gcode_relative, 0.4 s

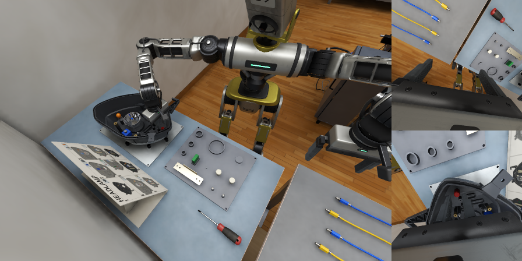R 342 -381 152, -1 0 -100, 94 -34 -1, 25. L 459 240 366, 0 0 -100, 0 -100 0, 110. Base. Camera 763 -15 836, -52 -23 -82, -32 94 -7

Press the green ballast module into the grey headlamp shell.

T1 G91 G1 X23.4 Y59.4 Z31.7 A0.1 B-0.3 C-25.4 S29.3
